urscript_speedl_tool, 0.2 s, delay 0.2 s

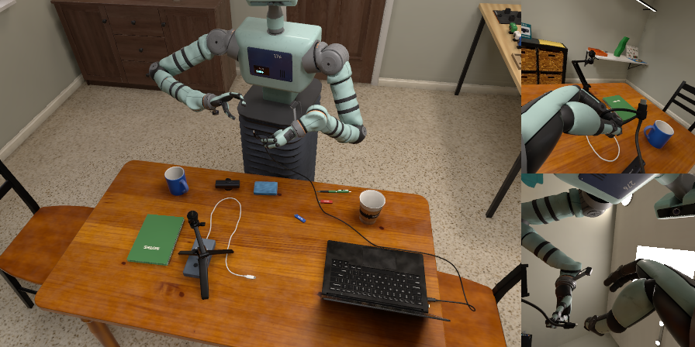R -116 830 1204, 60 24 -77, 63 -73 26, 52, tips 13 7 105, 18 72 105, 3 72 105. L -21 880 1074, -80 50 33, 38 0 92, 0, tips 14 -35 106, 21 -40 105, 4 -36 104. Base. Camera 1151, -3 69 72, 100 4 0

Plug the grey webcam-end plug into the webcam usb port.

speedl(in_tool([-0.010, -0.015, 0.021, -0.22, 0.01, -0.12]), a=5) # right
rq_move(92) # right
set_thumb([0.000, 0.000, 0.000]) # right
set_index([0.000, -0.007, 0.000]) # right
set_middle([-0.001, -0.008, 0.000]) # right
speedl(in_tool([0.000, 0.000, 0.013, -0.20, 0.15, 0.08]), a=5) # left
rq_move(255) # left
set_thumb([0.000, 0.000, 0.000]) # left
set_index([0.000, 0.000, 0.000]) # left
set_middle([0.000, 0.000, 0.000]) # left
set_base([0.000, 0.000, 0.00])
